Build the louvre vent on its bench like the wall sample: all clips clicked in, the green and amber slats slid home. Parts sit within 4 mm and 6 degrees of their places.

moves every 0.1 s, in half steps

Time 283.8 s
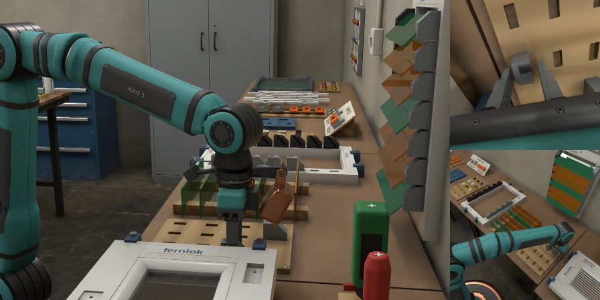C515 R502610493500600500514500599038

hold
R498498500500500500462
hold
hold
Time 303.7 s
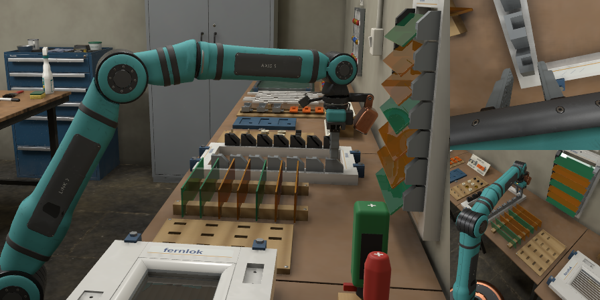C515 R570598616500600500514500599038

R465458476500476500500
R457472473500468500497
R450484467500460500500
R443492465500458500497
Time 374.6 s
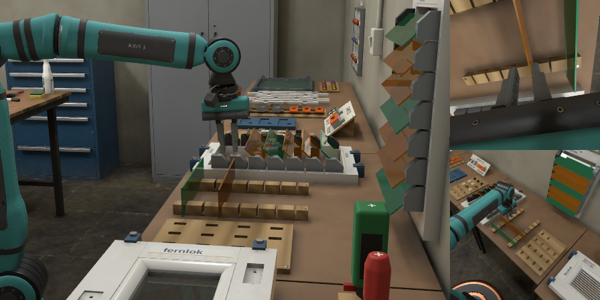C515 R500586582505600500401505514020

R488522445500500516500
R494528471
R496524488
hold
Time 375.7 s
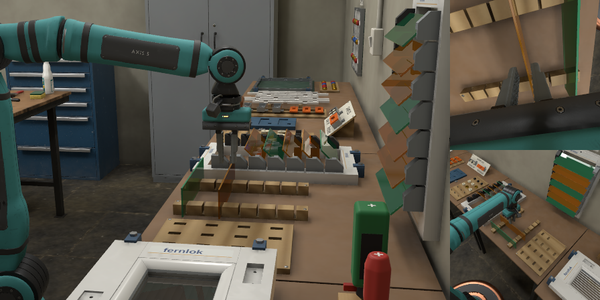C515 R499591577500600500401500514020

hold
hold
R498514500
R498530500
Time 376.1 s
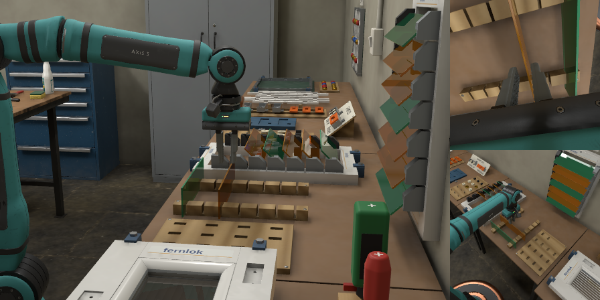C515 R499591577500600500401500514020

R498548500
R498556500
R498554500
R498546500
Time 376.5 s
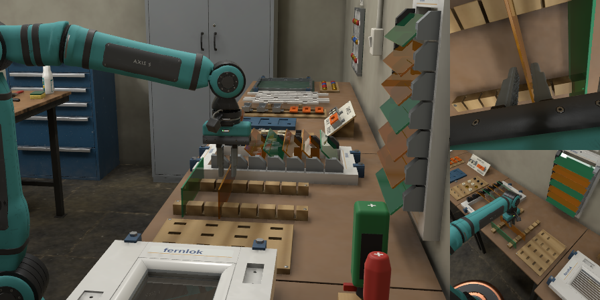C515 R499601577500600500401500514020

R498526500
hold
R498500500
R498498500500500500480
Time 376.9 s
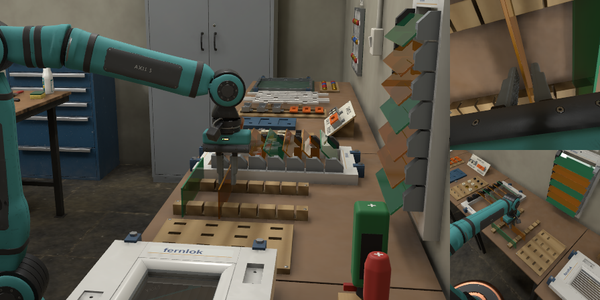C515 R499605577500600500401500514020

hold
hold
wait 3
R498496500
R498488500
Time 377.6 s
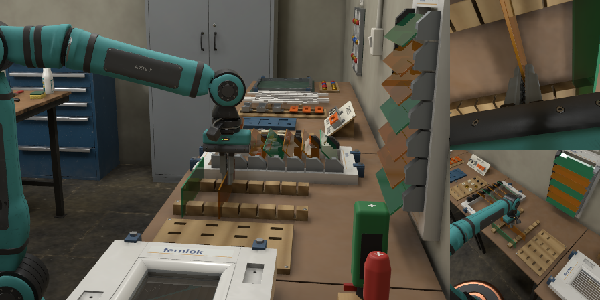C515 R499605577500600500401500514004

R498476500
R498450500
R498428500
R498402500
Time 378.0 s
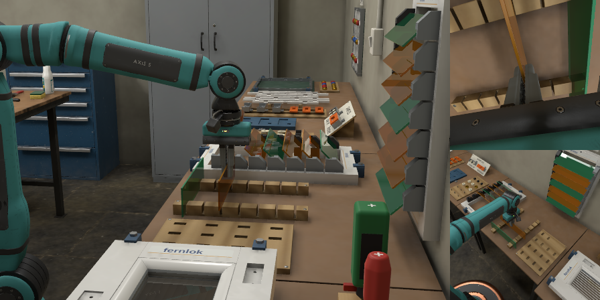C515 R499600577500600500401500514004

R499392506
R497404525499500494500
R497430549498500486500
R494462582495502477500
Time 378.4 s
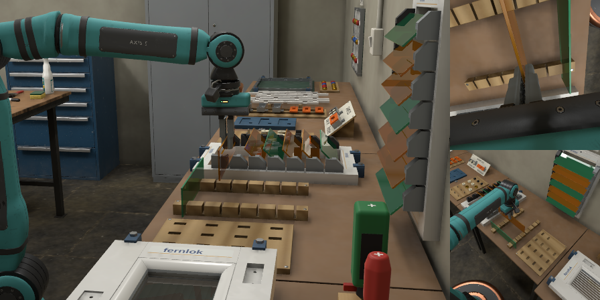C515 R499582581503600499401503514004

R493484606494502471500
R492498625493500467500
R492502631494500464500
R493502633494500462500
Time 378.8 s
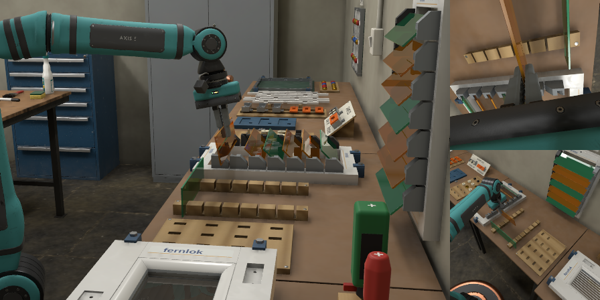C515 R498580601522597494404522515004

R493502633496500462500
R493502633496498462500
R491502633494498462500
R491500633494500462500
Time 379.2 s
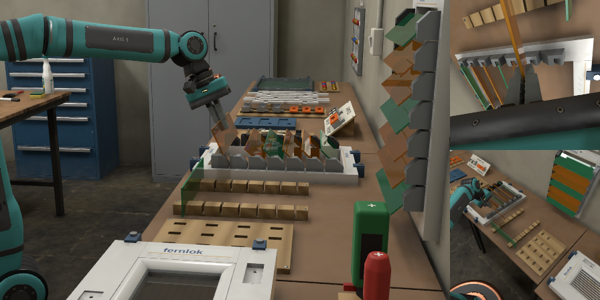C515 R497581621540591491410541514004

R491500633494500462500
R493502633494500464500
R492504627494498466500
R497516606495498470500
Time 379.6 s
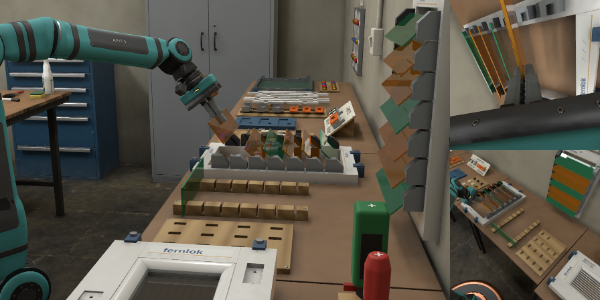C515 R496581648561578487423563512004

R503532579496498476500
R507540543498500486500
R509540519
R505524503
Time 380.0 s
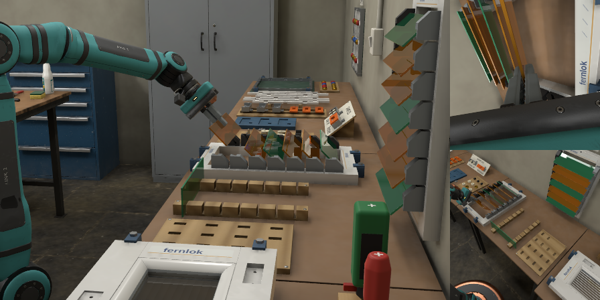C515 R497588659569571485430571510004

hold
hold
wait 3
R499498496
hold
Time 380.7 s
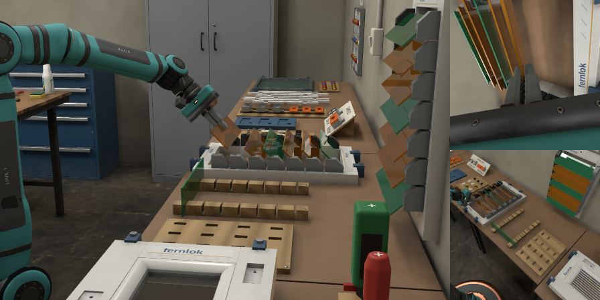C515 R497590659569571486430570510004

R497496494
R497496496
hold
hold
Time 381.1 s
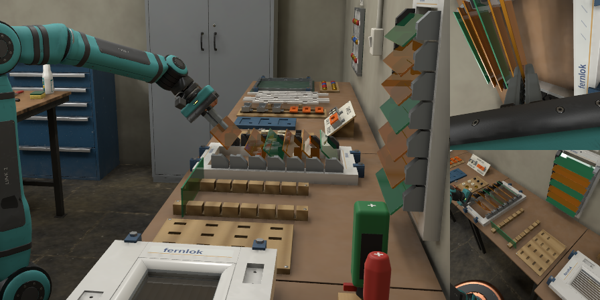C515 R497590658569571486430570510004

R504500497500500498500
R508506497
R510508496
R510508496
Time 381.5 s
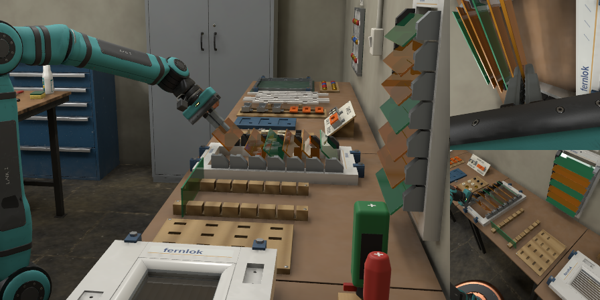C515 R499591658570570485430571510004

R506504499
R505502503
R505502503
R504502499
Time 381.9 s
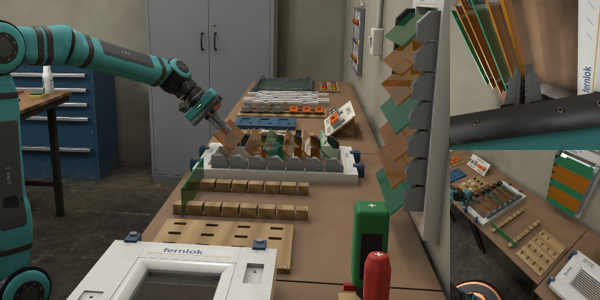C515 R500592659569570485430571510004

R506504497502498500500
R507506495504498499500
R511510492506496499500
R513512492506496497500
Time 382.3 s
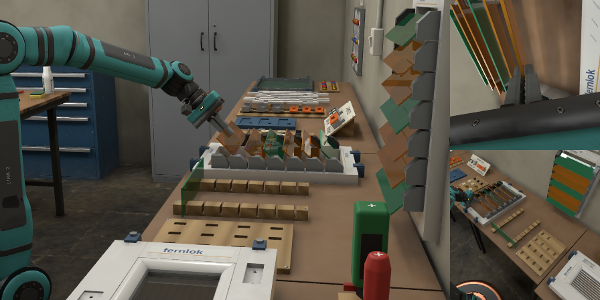C515 R502594658570571488430571510004

hold
hold
hold
R506504497
R514512496
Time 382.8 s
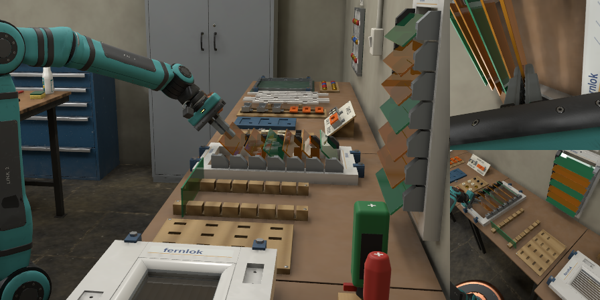C515 R503595658571570489431571510004

R521518495
R521518493
R517516493
R514514496500500500516
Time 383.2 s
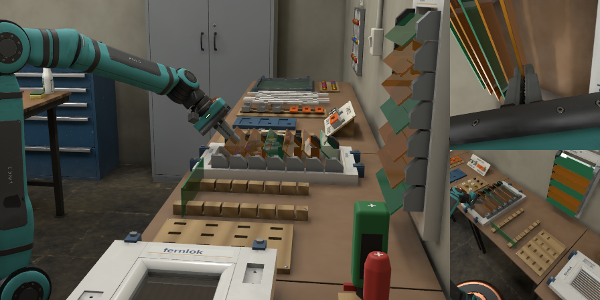C515 R507599657570570489431571511004

hold
R500500498
R496494499500500500500
R493492497
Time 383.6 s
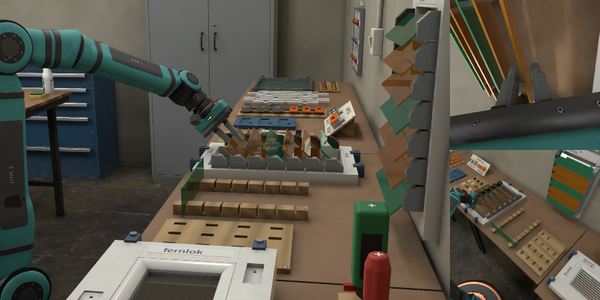C515 R508600657570570489431571510020

R490488498
R484482500
R468466503
R456454501
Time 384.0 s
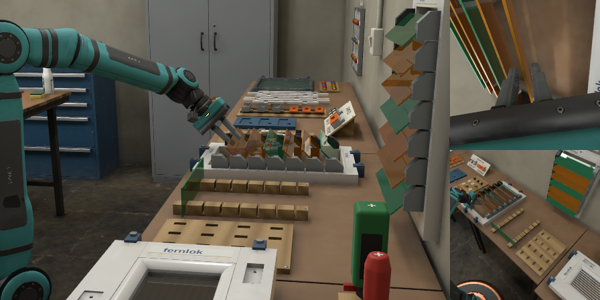C515 R505598657570570489430571510020

R449452483501500506500
R452458463502500512500
R459472429503500522500
R465482402504500528500
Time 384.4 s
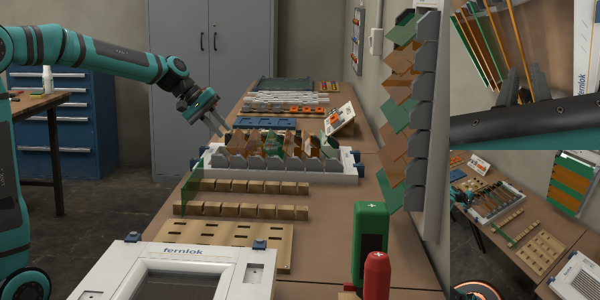C515 R497590652566574490426567511020

R468490379505500534500
R467492373507500535500
R467492371507500537500
R465492372505500538500
